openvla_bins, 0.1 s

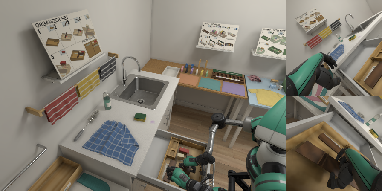R 310 534 1193, 0 80 60, -93 -23 30, 27, tips 17 19 107, 16 77 108, 6 45 64, -10 42 57, -22 41 52. L 164 454 945, -34 49 80, 59 78 -22, 35, tips 15 -22 124, 24 -71 126, 6 -72 126, -10 -40 66, -21 -39 59. Base. Camera 1164, 1 -81 -59

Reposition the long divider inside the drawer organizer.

128 127 127 128 128 128 32 128 128 128 128 128 128 128 128 128 128 128 128 128 128 128 128 128 128 128 128 128 92 128 128 128 128 128 128 128 128 128 128 128 128 128 128 128 128 128 128
